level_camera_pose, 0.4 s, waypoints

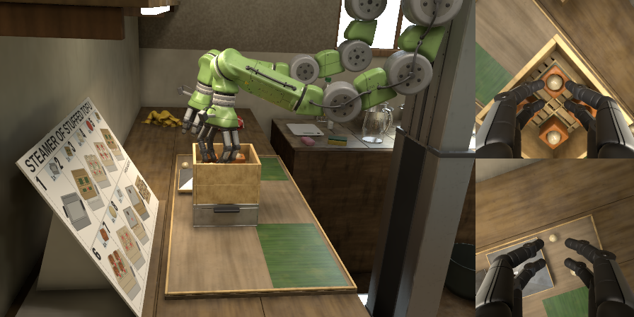R -149 427 1471, -28 96 6, 19 -1 98, 32, tips 18 -24 147, 18 24 147, -18 24 147, -18 -23 146. L -42 399 1104, -9 99 -11, -78 0 63, 31, tips 18 23 146, 18 -24 147, -18 -24 147, -18 24 147. Base. Camera 1369, 1 34 94, 100 -4 0
R463607618472596506519499598032t500500500i500500500m500500500r500500500 L490600526491599489422500563031t500500500i500500500m500500500r500500500 B500500500

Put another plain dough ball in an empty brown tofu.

R459612619472596507525500597032i500501500m500501500 L490593523490599488424500565031i500499500
